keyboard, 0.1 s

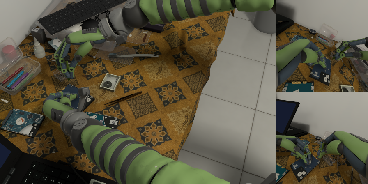R -191 655 596, -39 85 -36, -92 -38 11, 0, tips 16 38 146, 24 47 144, 7 53 144. L -191 695 544, 9 57 82, 100 -4 -8, 0, tips 15 -32 146, 20 -51 144, 0 -32 81. Camera 1453, 0 78 63, 100 0 0

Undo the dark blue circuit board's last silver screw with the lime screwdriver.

R> q1
